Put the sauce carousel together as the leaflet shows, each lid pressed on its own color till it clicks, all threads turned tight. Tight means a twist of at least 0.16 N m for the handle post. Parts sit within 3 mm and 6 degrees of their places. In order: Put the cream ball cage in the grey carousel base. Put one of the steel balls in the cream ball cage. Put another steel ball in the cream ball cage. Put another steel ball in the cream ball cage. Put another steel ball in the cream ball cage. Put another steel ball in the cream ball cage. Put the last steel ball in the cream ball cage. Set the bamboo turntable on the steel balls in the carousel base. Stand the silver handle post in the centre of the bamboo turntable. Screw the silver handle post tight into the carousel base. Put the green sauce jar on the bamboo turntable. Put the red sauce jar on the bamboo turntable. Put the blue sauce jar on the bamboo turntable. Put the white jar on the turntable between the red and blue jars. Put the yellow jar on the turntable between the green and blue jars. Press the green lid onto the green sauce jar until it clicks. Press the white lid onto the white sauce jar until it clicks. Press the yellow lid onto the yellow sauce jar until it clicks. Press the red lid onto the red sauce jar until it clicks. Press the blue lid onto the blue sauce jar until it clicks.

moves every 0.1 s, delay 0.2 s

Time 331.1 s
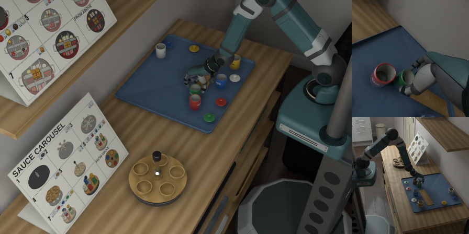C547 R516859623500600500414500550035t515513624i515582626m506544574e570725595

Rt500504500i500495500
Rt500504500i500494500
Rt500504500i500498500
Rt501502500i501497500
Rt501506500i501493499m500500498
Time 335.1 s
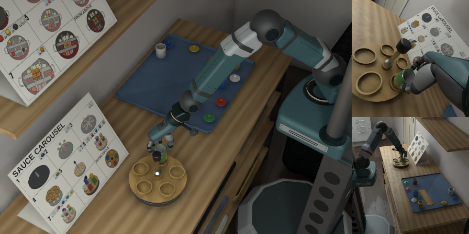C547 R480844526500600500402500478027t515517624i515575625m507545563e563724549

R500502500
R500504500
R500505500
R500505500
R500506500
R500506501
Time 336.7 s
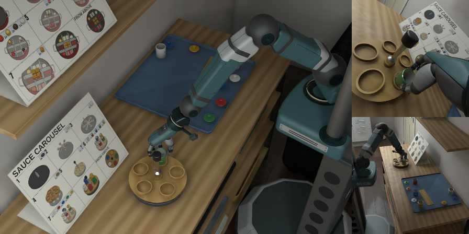C547 R480850526500600500402500478028t515517624i515575625m507545563e561728548

R500498500t500496500i500504500
R501491501t500491500i500510500m500499502
R502482504t500487500i500514500m500499506
R506474514500502500500t500490500
R512471527501504500500t500495500i500505500m500500506
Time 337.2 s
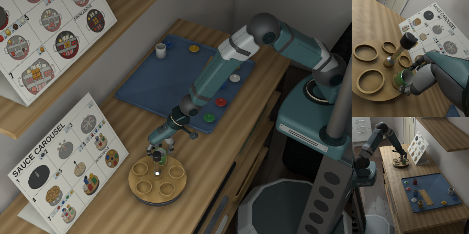C547 R481846527500600500402500478041t515508624i515585626m507544566e563725549

R517476539501505500500m500500505
R520484546501506500500m500500504
R521491550502507500500m500500503
R521496552502508500500
R521500553502509500500
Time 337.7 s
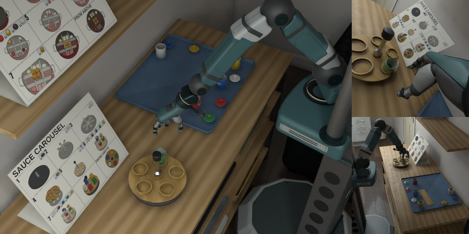C547 R489836547499600502401499488049t515503624i515590626m507543573e573714558

R522502553502509499500
R522504553502509499500
R521506553502510500500
R521509553502510500500
R521510553502510499500
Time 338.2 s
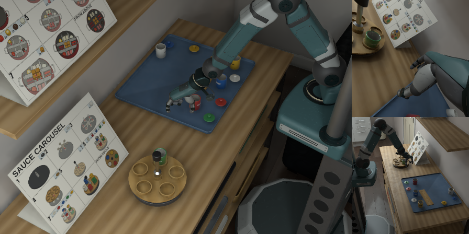C547 R501837574500600505400500505049t515503624i515590626m506543574e578711568

R522512552502510499500
R522514551502510500500
R520517547502509500500
R517519541502508499500
R511519528501505499500
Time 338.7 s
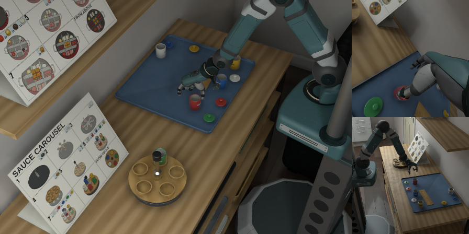C547 R512844600501600508403499523049t515503624i515590626m506543574e577713580

R506517515501503500500
R503511506
hold
hold
hold
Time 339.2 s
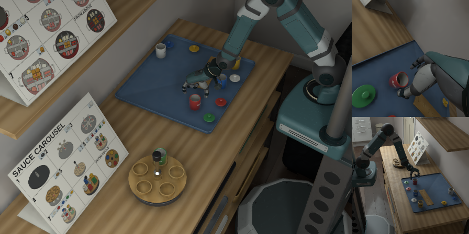C547 R515851607502600508404500528049t515503624i515590626m507543574e574717585

R500507500t500505500i500496500
R499515500
R499517500
R500515500t500504500i500496500
R501512500t500504500i500496500
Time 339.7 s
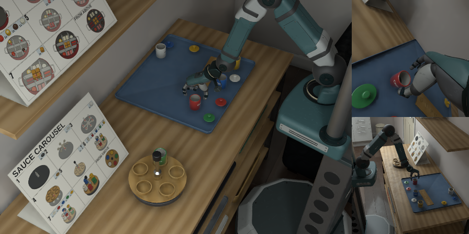C547 R515856607502600509404500528043t515507624i515587626m506543574e570721586

R501508500t500504500i500496500
Rt500504500i500496500
Rt500504500i500496500
R500500500i500496500
Rt500503500i500495500
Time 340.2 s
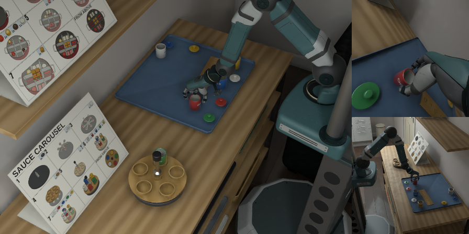C547 R515859607502600509404500528034t515513624i515581626m507543574e568723587

Rt500504500i500495500
Rt500504500i500494500
Rt500504500i500494500
Rt500502500i500497500
Rt501506499i501494499m500500498
Rt501511499i501490498m500500497
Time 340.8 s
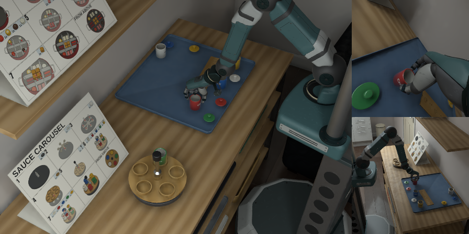C547 R515859607502600509404500528028t515516625i515575626m507543574e568723587

R500499499m500500497
R501493497t501512498i501488498m500500497
R502487492500498500500m500500497
R501483479500495500500m500500497
R499482466500492500500m500500497
R496484456500490500500
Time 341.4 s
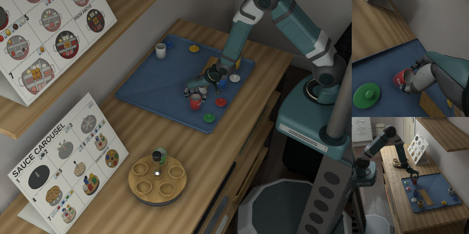C547 R515856605502600509404500526026t515517624i515574626m507543569e571719584

R493485451500488500500m500500497
R490486449500488500500
R489487448499488500500m500500497
R489489447499488499500
R488490447500487500500
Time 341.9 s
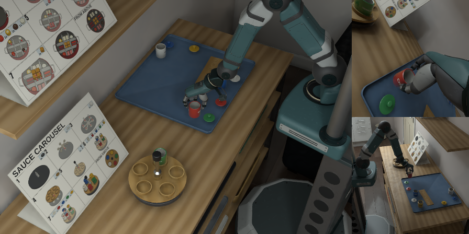C547 R512848581500600509400499507026t515517624i515574626m507544565e574713571

R488491447500487500500t500511499m500501499
R488491447499488500500
R488491447499488500500
R487492447500488500500
R487493447499489500500
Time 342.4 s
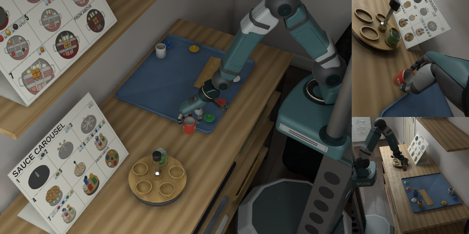C547 R506843554499600509401500484027t515517625i515573626m507544563e575712559

R488494447499490500500
R488496447499490500500
R488498448500490500500
R488500452500491501500
R490504459499493501500
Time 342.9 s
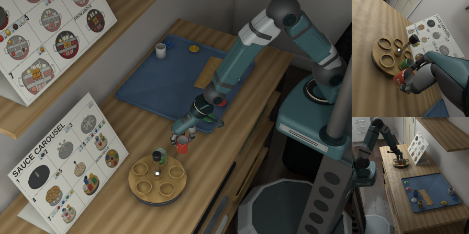C547 R499840527497600508407500464027t515517625i515573626m507545563e574715548

R494509473499495500500
R498512486
R500509494
hold
hold
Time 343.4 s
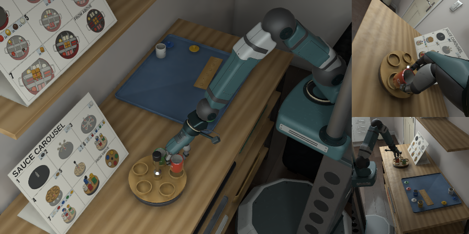C547 R495844513496600508410500456027t515517625i515573626m507545563e570720542

hold
hold
R500502501499501500500
R499504501499502499500
R499506501499502498500
R500505500
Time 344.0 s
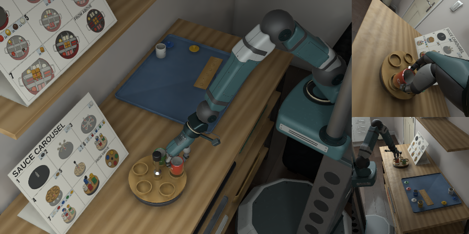C547 R495845512496600507410500457027t515517625i515573626m507545563e569721542

R500505500
R500505500
R500506501
R500505500
R500505500
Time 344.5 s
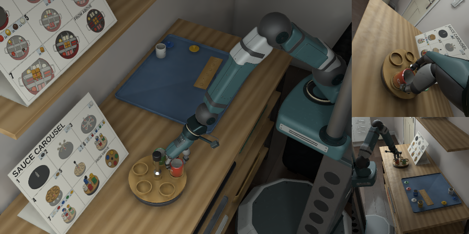C547 R495848512498600507409501458027t515517625i515573626m507545563e567723541

R500504500
hold
hold
hold
hold
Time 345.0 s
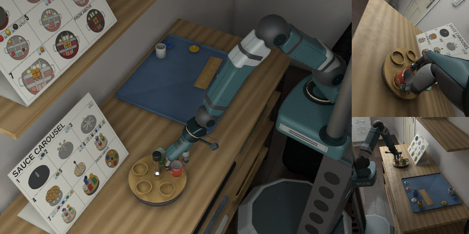C547 R495850512498600507409501458027t515517625i515573626m507545563e566724541

hold
hold
hold
Rt500507499i501493499
Rt500501500i500499500
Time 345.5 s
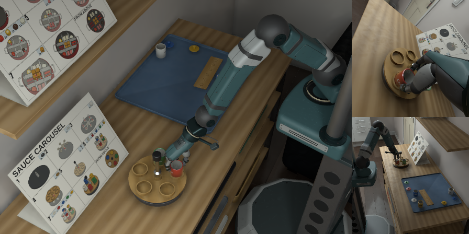C547 R495850512498600507409501458027t515517625i515573626m507545563e566724541

Rt500498500i500502500
Rt500496500i500504500
Rt500493500i500509500m500500502
R500498501t500486499i500516499m500499506
R501491502t500490500i500512500
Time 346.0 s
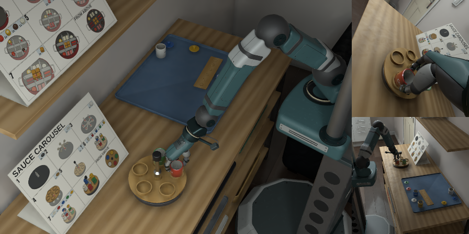C547 R495850512498600507409501458034t515513625i515578626m507544563e566724541

R503484506500501500500m500500506
R507479519499504500500t500499500m500500506
R513478533499507499500
R517481544500509499500
R518485549500510499500
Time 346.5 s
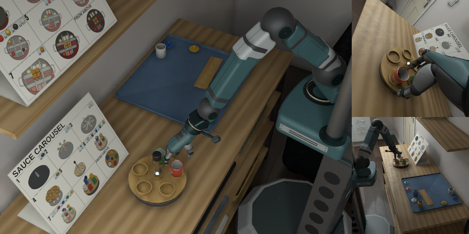C547 R498842520499600506407501463049t515503625i515590626m507543573e572717546

R519489552500511499500m500500501
R519492553500512499500
R520494554500513499500
R520496555500513499500
R519497555500514499500
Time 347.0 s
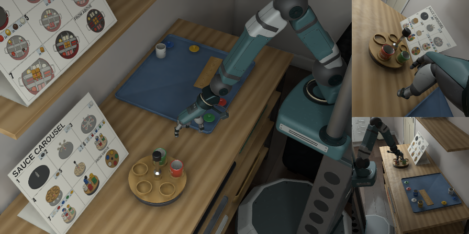C547 R509836546501600505402502483049t515503624i515590626m507543574e582708557

R519497555500514498500
R520498555500515499500
R521500556500515499500
R520501556500516499500
R520502556500516499500
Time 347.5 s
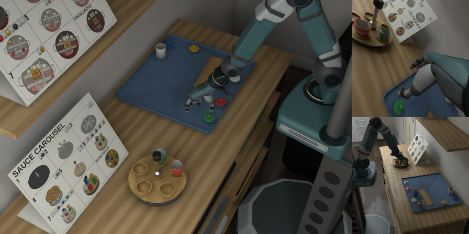C547 R519835573503600503400503509049t515503624i515590626m507543574e588704568

R521502557500516499500
R521503557500517499500
R521504556499517499500
R521506556499517499500
R521507557500516499500
